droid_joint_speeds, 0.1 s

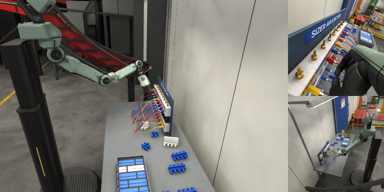R joints -25 47 59 -40 -106 113, 760 159 194, 30 1 -95, -7 -100 -3, 0, tips 22 42 129, 24 67 131, 8 54 76, -13 52 67. Torso joints 746. Base. Camera 387 -1327 885, 19 88 -43, 98 -21 1

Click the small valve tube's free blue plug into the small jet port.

[0.08, 0.16, -0.26, 0.07, 0.17, -0.16, 1.00, 0.000, 0.000, 0.000, 0.000, 0.000, 0.000, 0.000, 0.000, 0.000, 0.000, 0.000, 0.000, 0.000, 0.000, 0.000, 0.00]
